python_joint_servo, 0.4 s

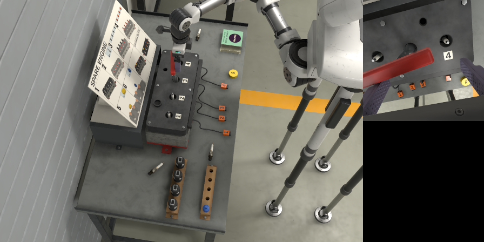R joints 61 109 -80 105 110 -94 47, 706 -39 278, 1 0 -100, 0 -100 0, 110. Torso joints 643. Base. Camera 530 1017 1681, 8 -48 -87, -99 -16 0
arm.servo_j([1.058, 1.898, -1.403, 1.839, 1.925, -1.635, 0.823])
arm.gripper.move(0.110)
torso.move(0.643)
base.move(0.000, 0.000, 0.000)

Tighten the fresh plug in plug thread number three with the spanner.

arm.servo_j([0.972, 1.884, -1.451, 1.657, 1.889, -1.654, 0.719])
